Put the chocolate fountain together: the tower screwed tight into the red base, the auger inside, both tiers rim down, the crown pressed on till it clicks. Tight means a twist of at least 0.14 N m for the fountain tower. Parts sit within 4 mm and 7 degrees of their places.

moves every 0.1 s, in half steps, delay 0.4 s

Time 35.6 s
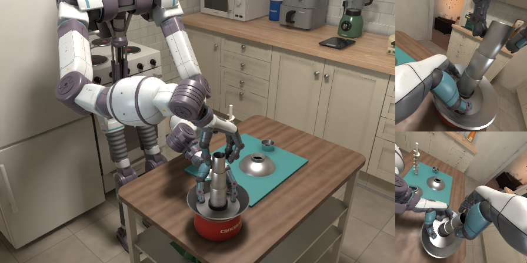C529 R510666499496600497580505560047t522524653i530591655m505591654e408625544 L513705503503564423400501496054t525493653i523391655m509446591e495677658

R499498497500470504500
hold
hold
hold
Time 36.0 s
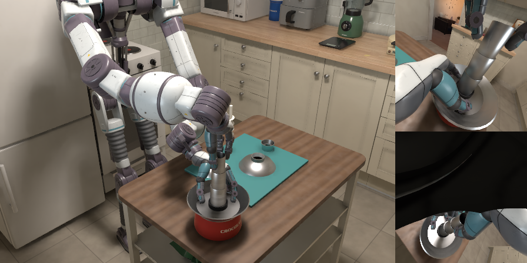C529 R510666499499600495529505596047t522524653i530591655m505591654e428611548 L513705503503564423400501496054t525494653i523392655m509446591e495677658

hold
hold
R500506496
R502506494
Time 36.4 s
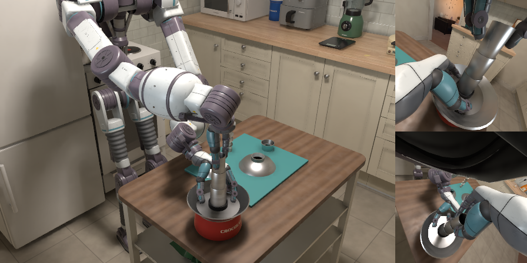C529 R509666499498600495521505598047t522524653i530591655m505591654e431610548 L513705503503564423400501496054t525493653i523392655m509446591e495677658

hold
hold
hold
R501504498500504500500t500502500i500497500m500498500
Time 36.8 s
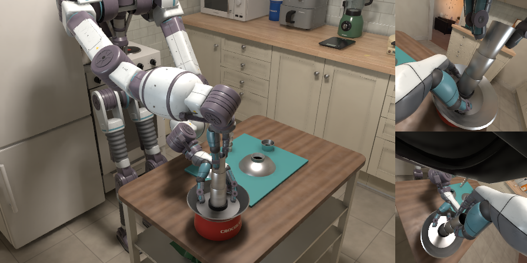C529 R509666499498600495521505598047t522524653i530591655m505591654e431609549 L513705503503564423400501496054t525493653i523392655m509446591e495677658

R501504498500508500500t500504500i500494500m500495500
Rt500504500
Rt500504500i500494500m500495500
Rt500498500i500494500m500495500
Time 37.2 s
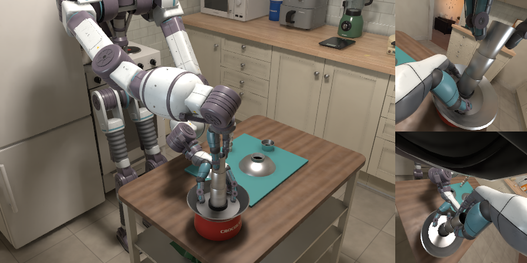C529 R510666499498600495521505598046t522524653i530591655m505591654e431610549 L513705503503564423400501496054t525493653i523392655m509446591e495677658

Rt500498500i500494500m500495500
Ri500499500m500495500
R502502497500502500500m500495500
R502502497500514500500m500498500
